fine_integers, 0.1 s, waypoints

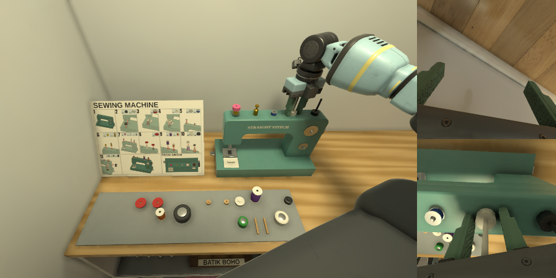R 530 -504 1027, 1 1 -100, -10 -100 -1, 34. L 46 355 372, 3 12 -99, -100 1 -3, 110. Base. Head -22 43. Camera 151 -31 1390, 68 -27 -68, -38 -93 0
52966,-50388,102730,-31310,1522,-93,3438,4589,35515,37207,-21421,21534,948,11000,0,0,0,-3846,7513

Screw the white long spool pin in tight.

52976,-50448,102745,-31309,1573,-103,1638,4676,35506,37298,-21377,21566,937,11000,8,15,2,-3853,7513
